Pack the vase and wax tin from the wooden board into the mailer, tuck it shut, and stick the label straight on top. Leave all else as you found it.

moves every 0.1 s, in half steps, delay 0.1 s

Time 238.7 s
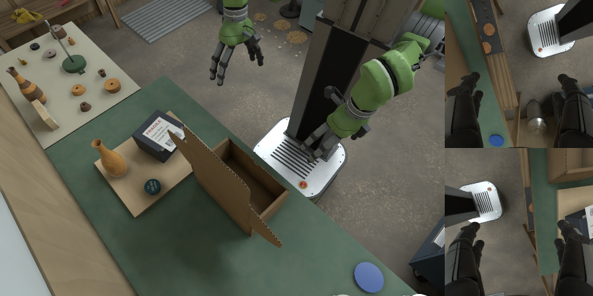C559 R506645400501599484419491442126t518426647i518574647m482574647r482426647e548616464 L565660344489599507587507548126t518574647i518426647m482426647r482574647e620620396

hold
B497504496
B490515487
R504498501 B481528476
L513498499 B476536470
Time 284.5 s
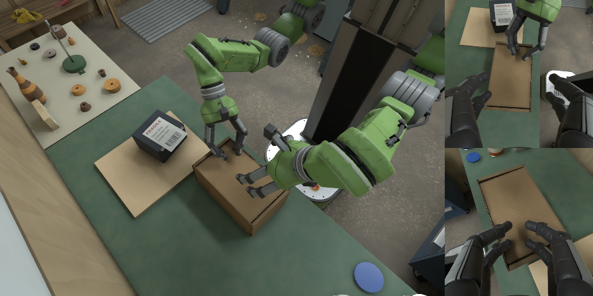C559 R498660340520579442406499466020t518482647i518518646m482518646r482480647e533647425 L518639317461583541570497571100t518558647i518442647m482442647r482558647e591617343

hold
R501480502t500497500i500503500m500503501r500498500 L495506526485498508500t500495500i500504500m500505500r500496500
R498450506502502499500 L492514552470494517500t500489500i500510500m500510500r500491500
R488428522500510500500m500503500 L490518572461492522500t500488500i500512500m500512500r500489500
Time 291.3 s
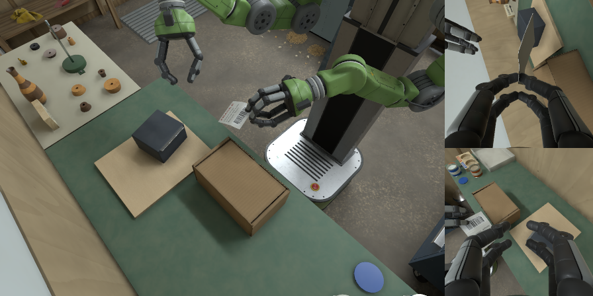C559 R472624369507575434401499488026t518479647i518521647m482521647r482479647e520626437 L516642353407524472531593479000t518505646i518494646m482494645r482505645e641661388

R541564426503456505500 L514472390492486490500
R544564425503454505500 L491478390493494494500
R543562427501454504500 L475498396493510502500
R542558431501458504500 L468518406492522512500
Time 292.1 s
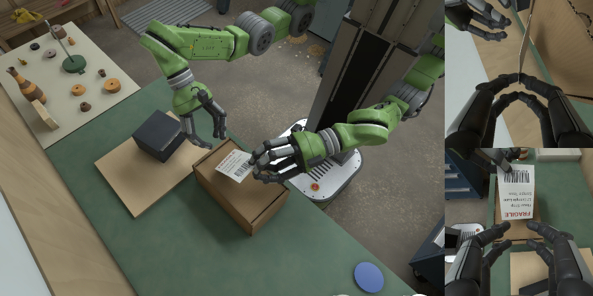C559 R488649341538579452425496434026t518479647i518521647m482521647r482479647e518629418 L514643317406522475529591469000t518505646i518494646m482494645r482505645e625662380

Re499504498 Le499504498
R499498502500500500500
R500500500
hold
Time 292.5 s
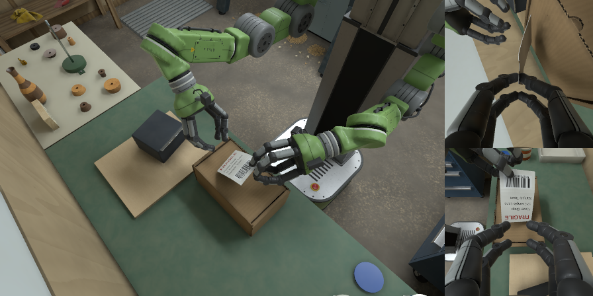C559 R489649341539579452426495433026t518479647i518521647m482521647r482479647e518630418 L515644317405521475528591469000t518505646i518494646m482494645r482505645e626662380

L502498501
L503496503
R501498504 L503496505
hold
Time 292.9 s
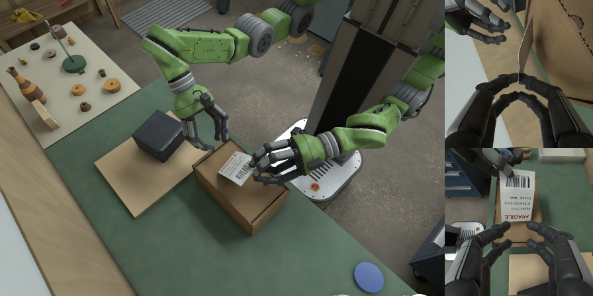C559 R489649341539579452426496433026t518479647i518521647m482521647r482479647e518630418 L515644317405521475528591469000t518505646i518494646m482494645r482505645e626662380

hold
hold
L500514500497500497500e505490504
L499526502493500494500e507492506
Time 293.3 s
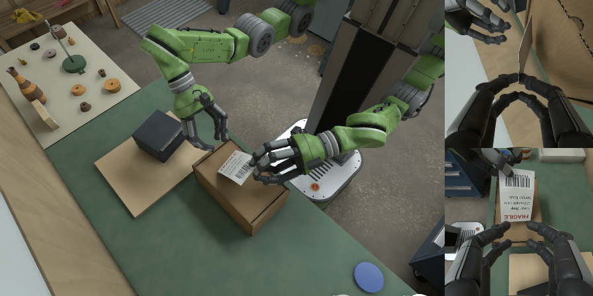C559 R489649341539579452426496433026t518479647i518521647m482521647r482479647e518630418 L515645317406522475529590468000t518505646i518494646m482494645r482505645e626662381

L501524502487500488500e501498502
L501520502479498480500e497500497
L499514502473500476500e495496496
L502516501472500474500e493496496
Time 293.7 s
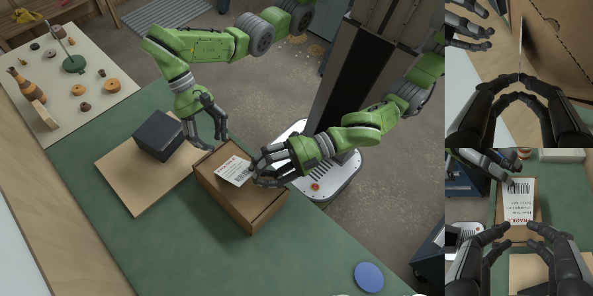C559 R489649341539579452426496433026t518479647i518521647m482521647r482479647e518630418 L514650317409529472539582458000t518505646i518494646m482494645r482505645e626661381

L502516501472500474500e493496496
L501514502473500476500e493498496
L501512502479500480500e492498498
L501508502485500486500e492500498
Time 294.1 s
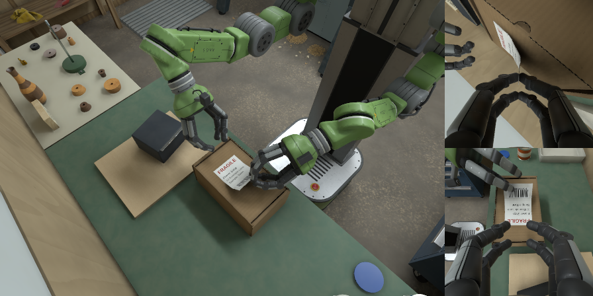C559 R489649341539579452426496433026t518479647i518521647m482521647r482479647e518630418 L515654317415539465552563443000t518505646i518494646m482494645r482505645e625661381

L501502502492500492500
L502500501
hold
hold
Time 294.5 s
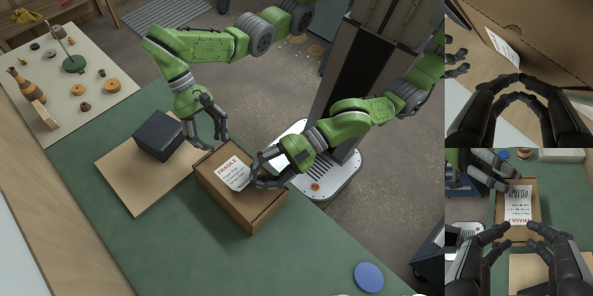C559 R489649341539579452426496433026t518479647i518521647m482521647r482479647e518630418 L515655317417541463556557440000t519505646i518494646m482494645r482505645e624660381

R516508488
R528520473
R535528464
R536528460
